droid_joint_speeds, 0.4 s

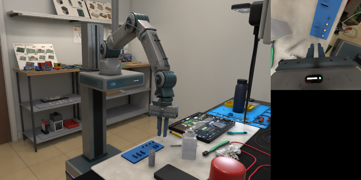R joints 16 63 -3 74 -4 37 -126, 669 -206 43, 7 -10 -99, -92 -38 -2, 13. Torso joints 558. Base. Camera 1150 -848 409, -69 69 -23, 70 71 2

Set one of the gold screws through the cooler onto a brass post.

[0.11, 0.14, 0.10, -0.22, 0.07, 0.21, -0.07, 0.88, 0.000, 0.000, 0.000, 0.000]
